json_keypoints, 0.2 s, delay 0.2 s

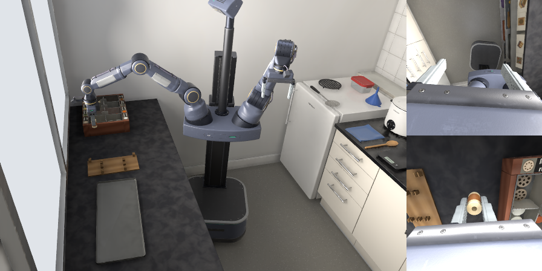R 172 -746 157, 0 0 -100, -95 -32 0, 26. L 428 209 517, 0 0 -100, 0 -100 0, 110. Base. Camera 1884 -136 1248, -83 1 -56, -2 100 5
{"right": {"points": [172.0, -746.2, 276.5, 194.2, -738.5, 156.6, 150.5, -753.2, 156.4]}, "left": {"points": [428.4, 208.5, 636.5, 428.1, 143.5, 516.5, 428.1, 273.5, 516.5]}, "base": [0.0, 0.0, 0.000]}

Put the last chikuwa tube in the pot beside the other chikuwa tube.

{"right": {"points": [57.9, -787.0, 281.1, 78.6, -780.0, 161.0, 35.9, -793.9, 161.2]}, "left": {"points": [428.3, 208.2, 636.5, 428.1, 143.2, 516.5, 428.1, 273.2, 516.6]}, "base": [0.1, 0.1, 0.000]}
